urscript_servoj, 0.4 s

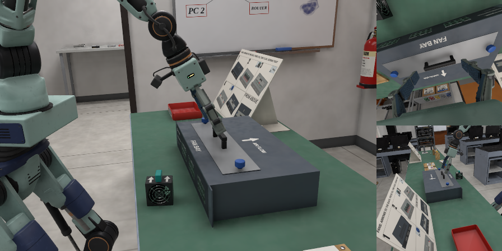R joints 37 30 38 114 -23 19 -6, 578 -4 61, 41 14 -90, -33 94 0, 124. Torso joints 356. Camera 657 -832 332, -17 93 -32, 99 16 -4
servoj([0.6483, 0.5193, 0.6692, 1.9977, -0.3961, 0.3308, -0.0980])
rq_move(27)
set_torso([0.356])

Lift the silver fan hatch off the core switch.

servoj([0.5431, 0.5858, 0.5732, 1.9671, -0.4431, 0.2761, -0.0507])
